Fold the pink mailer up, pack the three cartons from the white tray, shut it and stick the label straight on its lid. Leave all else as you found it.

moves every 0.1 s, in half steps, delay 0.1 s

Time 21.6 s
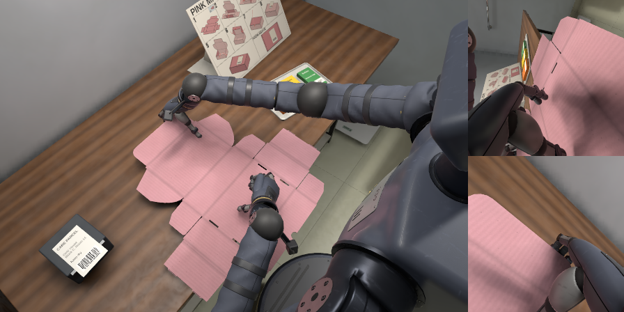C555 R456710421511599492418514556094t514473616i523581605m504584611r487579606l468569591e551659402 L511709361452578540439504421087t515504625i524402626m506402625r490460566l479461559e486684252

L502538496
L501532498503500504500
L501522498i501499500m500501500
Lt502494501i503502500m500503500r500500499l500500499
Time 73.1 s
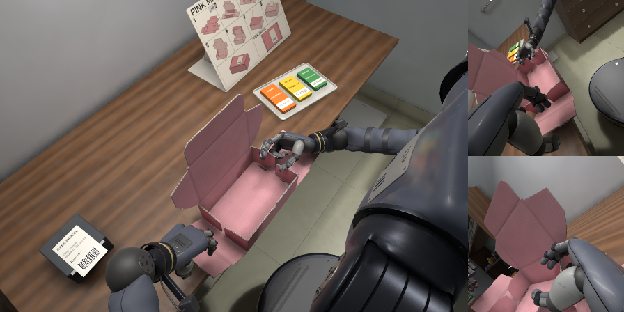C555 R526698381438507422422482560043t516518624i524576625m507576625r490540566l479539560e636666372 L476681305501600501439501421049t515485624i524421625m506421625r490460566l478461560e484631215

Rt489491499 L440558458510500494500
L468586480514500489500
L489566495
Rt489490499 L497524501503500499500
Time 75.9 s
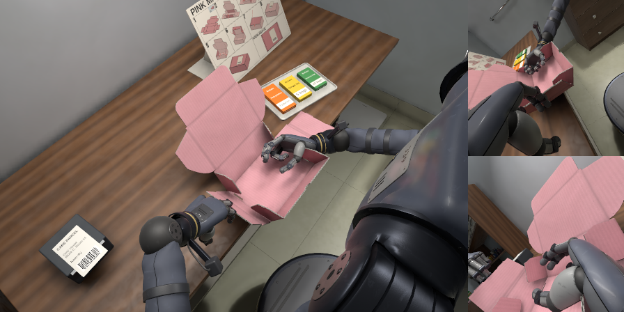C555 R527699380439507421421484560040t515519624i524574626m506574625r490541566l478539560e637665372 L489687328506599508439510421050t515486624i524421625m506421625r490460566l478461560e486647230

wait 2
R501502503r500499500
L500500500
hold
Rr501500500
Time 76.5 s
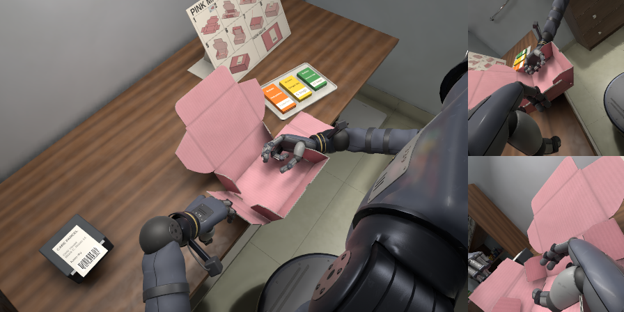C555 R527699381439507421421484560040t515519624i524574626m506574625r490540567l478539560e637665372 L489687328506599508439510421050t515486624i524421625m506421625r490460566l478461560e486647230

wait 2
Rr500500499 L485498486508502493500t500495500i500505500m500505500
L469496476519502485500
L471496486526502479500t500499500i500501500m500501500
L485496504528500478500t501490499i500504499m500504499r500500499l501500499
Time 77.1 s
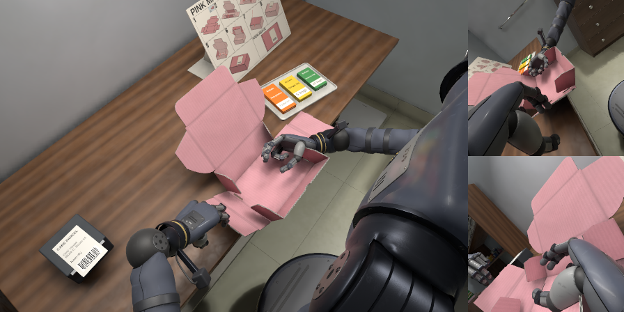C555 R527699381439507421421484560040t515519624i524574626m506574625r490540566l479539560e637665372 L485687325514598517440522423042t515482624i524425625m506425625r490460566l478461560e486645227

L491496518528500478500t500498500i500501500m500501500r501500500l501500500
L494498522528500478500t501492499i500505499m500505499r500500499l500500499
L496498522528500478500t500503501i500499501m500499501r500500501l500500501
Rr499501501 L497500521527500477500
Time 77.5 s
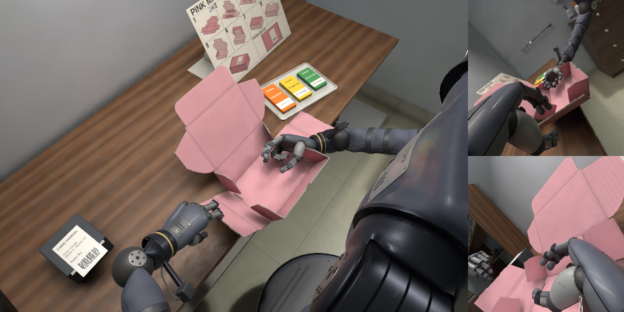C555 R527699381439507421421484560040t515519624i524574626m506574625r490540566l479539560e637665372 L484686329529588537445547431034t515477624i524428625m506428625r490460565l479461559e491649228

L497500521527500477500
L497500521526500479500
L498500514517500488500l500500499
hold
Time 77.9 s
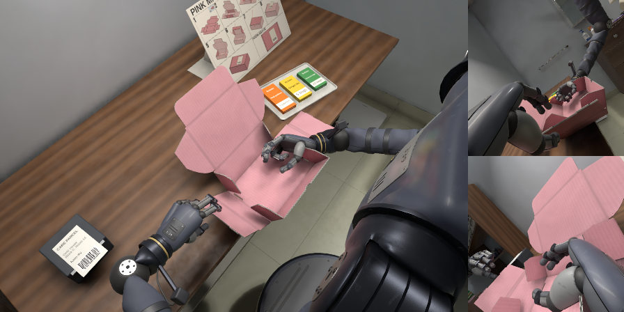C555 R527699381439507421421484560040t515519624i524574626m506574625r490541567l478539560e637665372 L484685334542574553454567442040t515480625i524425626m506426626r490460567l479461560e495656234

L500500500500500500500
hold
Rr501500499 L502502501t500495500i500505500m500505500
L505510507t500494500i500506500m500506500
L510518511i500507500m500506500
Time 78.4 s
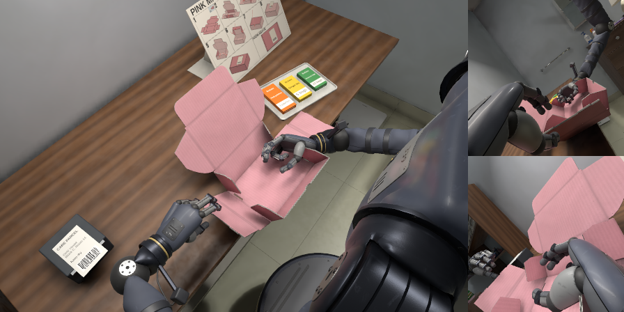C555 R527699381439507421421484560040t515519624i524574626m506574625r490541566l478539560e637665372 L484685335542574553454568442035t515478625i524428626m506428626r490460567l478461559e496657235

L512522512501500498500t500495500i500507500m500506500
L512522512t500495500i500506500m500506500
L511522514t500495500i500507500m500506500
Rr500499500 L509520513503500499500t500495500i500507500m500506500
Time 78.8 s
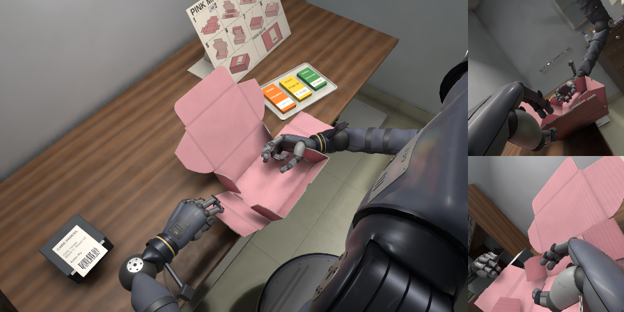C555 R527699381439507421421484560040t515519624i524574626m506574625r491541566l478539560e637665372 L486690337543573554455568443021t515472625i524436626m506436626r490460567l478461559e498659238

L505514507t500495500i500507500m500506500
Rr499499501 Lt500495500i500507500m500506500
L500500500t500495500i500507500m500506500
R500496500 Lt499495499i500506499m500506499
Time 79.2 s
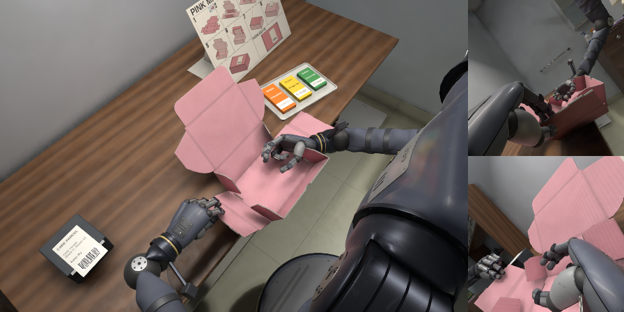C555 R527699381439507421421484560040t515519624i524574626m506574625r490539566l478539560e637665372 L487692339543572555455569444007t516466625i524444626m506443626r490460567l478461559e499660240

R500478500r500501500 Lt499494500m500506500
R500458500 Lt500498500i500503499m500502500
R500448500 Lt501492497i499506498m500503498r500500499
R500446500 Lt502484493i497510496m499506495r500500497l501500497
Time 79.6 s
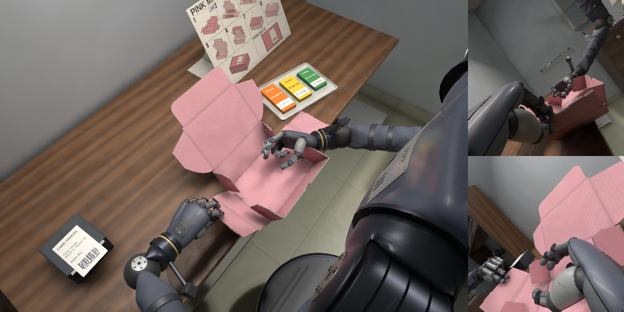C555 R527693381439507421421484560040t515519624i524574626m506574625r490540566l478539560e639664373 L487692339543572555455569444001t515463625i524448626m506448626r490460567l478461559e499660240

R500446500 L494500495t503478490i496512495m499509494
R500450500e522484515 L486500487t503479491r500500497
R500470500e513490511 L475500474m500508496r500500497l501500498
R500490500e505496504 L466500464t503480492r500500497l501500498
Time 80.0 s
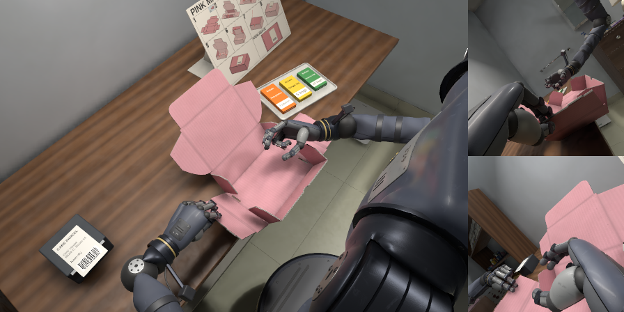C555 R527683381439507421421484560040t515519624i524574626m506574625r490540566l478539560e644661376 L485692337543572554455569444000t515462624i523449626m506449624r490460563l479461557e498660239

R501498498499500502500 L458500453r500500497l500500498
L452500448r500500497l500500498
L450500447
L455500451r500499497l500499498
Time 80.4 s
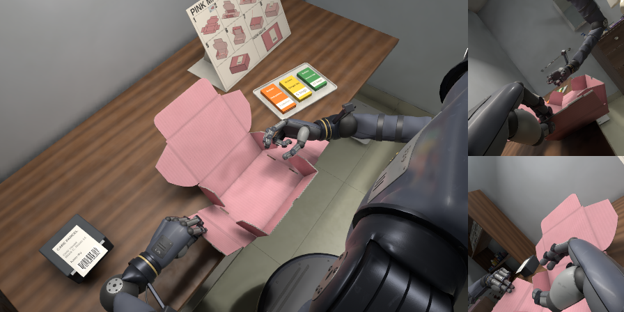C555 R527682381439507421421484560040t515519624i524574626m506574625r490540566l478539560e645660376 L476692327543572555455570444000t515462624i523449626m507449624r490460560l479461554e496657236

L465500461
L475500473
L486500487r500499499l500499499
L495500496
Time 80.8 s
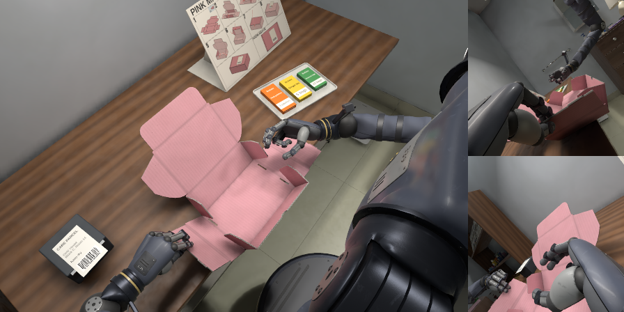C555 R527682381439507421421484560040t515519624i524574626m506574625r490540566l478539560e644661376 L469692319543572555455569444000t515462624i523449626m507449624r490459557l479460552e493655234

L500500500
Lr499499499l500499499
R496502505499500497500i500501500m500501500
R475510519492502489500
R455518534484504479500
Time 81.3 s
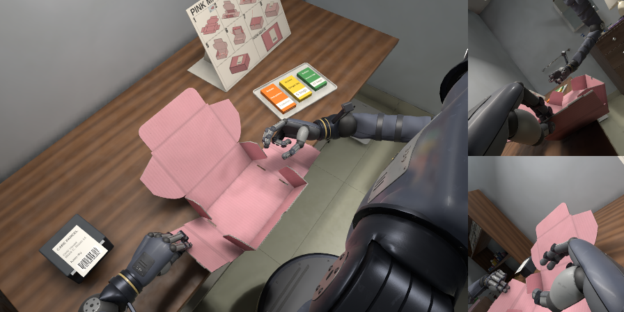C555 R526683381439507421421486560040t515519624i524575626m506575625r490540566l478539560e644661376 L469692319543572555455569444000t515462624i523449626m507449624r490458556l478458551e493655235

R443524544480504473500
R446528543481504475500e459492567
R466538528488502483500 Le495494497
R488546512495502491500
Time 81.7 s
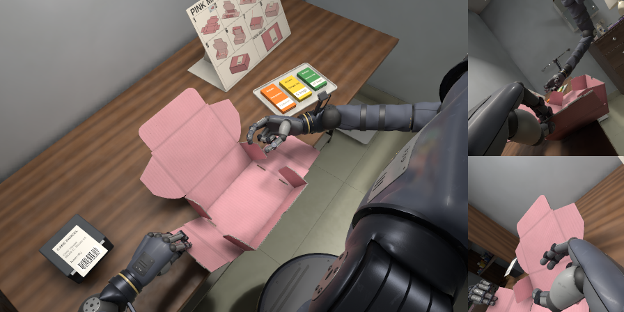C555 R515688390438507422422508562041t515519624i524575626m506575625r490540566l478539560e636660388 L469692319543572554455569444000t515462624i523449626m507449624r490458556l478458551e493655234

R502538496
R509522491 L503500499500502500500
R518510486500500500500
R525506481
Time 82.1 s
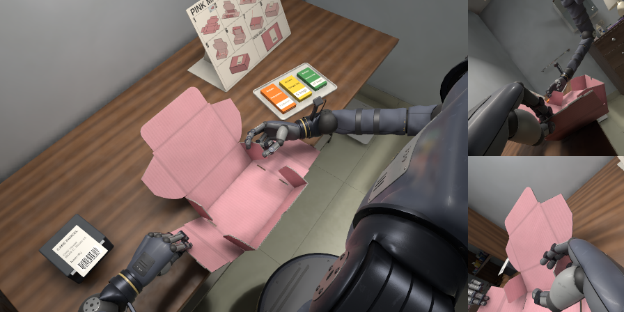C555 R515694389438507422423510563042t515519624i524575626m507576625r490540566l478539560e633662387 L469692319543572554455569444000t515462624i523449626m507449624r490458556l478458551e492654234

R527504477m498498500
R526504479
R518504486m498497500
Rm498498500
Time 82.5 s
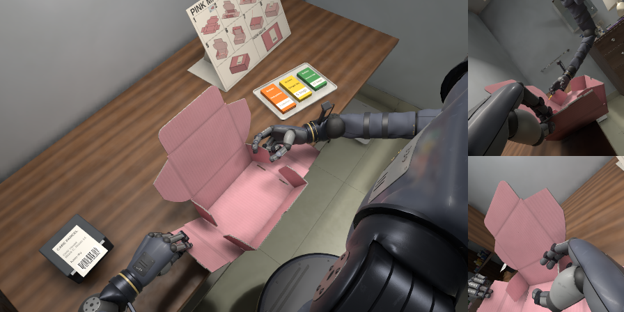C555 R520694386438507422423509563041t515519624i524575626m508576625r490540566l478539560e638661384 L469692319543572554455569444000t515462624i523449626m507449624r490458556l478458551e492654234

Rm498499500
hold
Rm497500500 Lt503485495i498508497m499506497r500499500
Rm497501500 Lt501495498i500503499m499502499
Lt500501500i500499500m500499500r500501500
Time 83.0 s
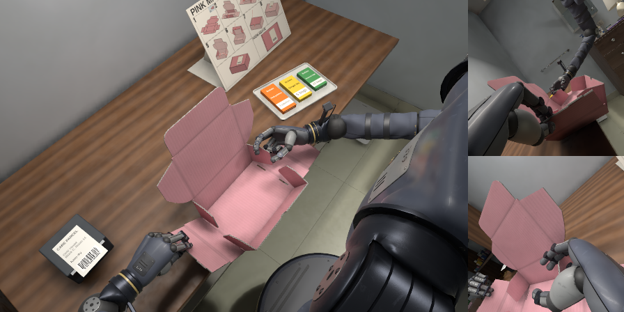C555 R521694385438507422423509563040t515519624i524575626m507574625r490540566l478539560e638661383 L469692319543572554455569444000t515462624i523449626m507449624r490458556l478458551e492654234

Lt500502500i500498500m500498500r500501500
Rm498502500 L499500502t500503500i500497500m501496500
Lt500504500i500496500m501496500
Lt500511500i500484500m500487500r500500503l500502504
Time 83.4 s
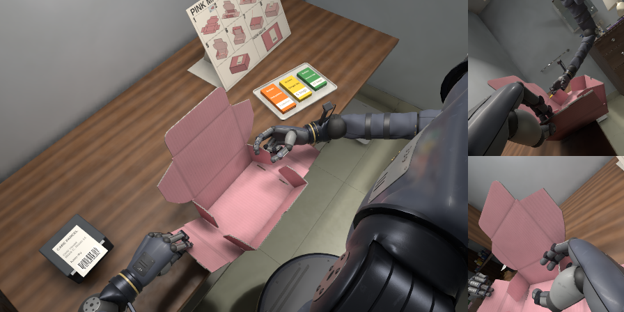C555 R521694385438507422423509563040t515519624i524575626m506574625r490540566l478539560e638661383 L469692319543572554455569444003t515465624i523447626m507446624r490458556l478458551e492654234

Rm499502500 Lt500519500i500479500m500480501r500501503l500501503
Lt500524500i500475500m499475501r500501507l501502506
Lt500527500i500474499m499473500l501500503
Lt500525500i500473500m499473500l500500503
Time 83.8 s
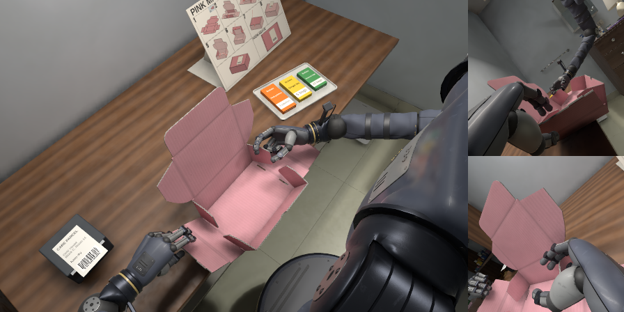C555 R521694385438507422423509563041t515519624i524575626m506575625r490540566l478539560e638661383 L469692319543572554455569444041t515482624i523426626m507426625r490459560l478460554e492654234

Lt500518500i500480500m500480500r500500502l500500502
Lr500500502
Lr500500502
L496498498l501500501
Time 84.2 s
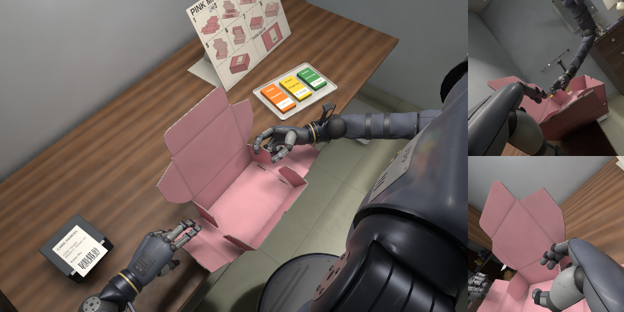C555 R521694385438507422423509563041t515519624i524575626m506575625r490540566l478539560e638661383 L469692319543572554455569444094t515508624i524398626m507399626r490460564l478460558e492654234

L487486485
L481472471
Rm498501501 L491474449492500507500l500501501
L510486434482500514500
